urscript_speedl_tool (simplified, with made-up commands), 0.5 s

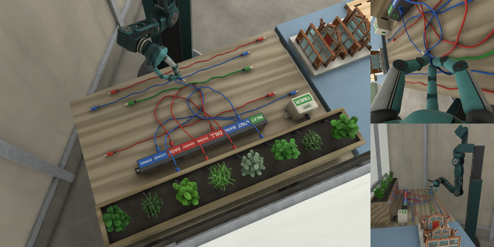R -79 966 590, 63 69 -36, -59 72 35, 7, tips 0 -15 153, 9 5 152, -9 5 152. Base. Camera 1057, -4 93 37, 100 4 0

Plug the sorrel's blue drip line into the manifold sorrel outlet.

speedl(in_tool([0.235, 0.065, -0.054, 0.00, 0.45, 0.43]), a=5)
rq_move(255)
set_thumb([0.000, 0.000, 0.000])
set_index([0.000, 0.000, 0.000])
set_middle([0.000, 0.000, 0.000])
set_base([0.000, 0.000, 0.000])
